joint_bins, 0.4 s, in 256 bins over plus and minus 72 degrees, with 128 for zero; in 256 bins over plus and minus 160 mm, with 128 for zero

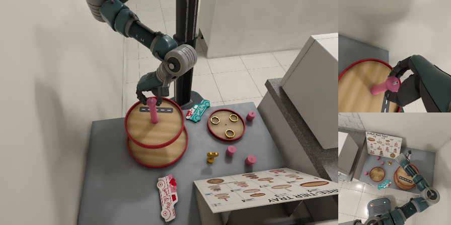R joints 54 74 -69 97 65 -112 158, 390 -474 1065, 0 0 -100, -72 -69 0, 32, tips 16 20 124, 24 67 126, 6 68 125, -10 43 57, -22 42 52. Torso joints 894. Base. Camera 792 -610 1579, -51 27 -81, 50 87 -3

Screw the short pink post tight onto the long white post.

128 128 128 128 129 128 130 45 128 128 128 128 128 128 128 128 128 128 128 128 128 128 128 128 128 128 128
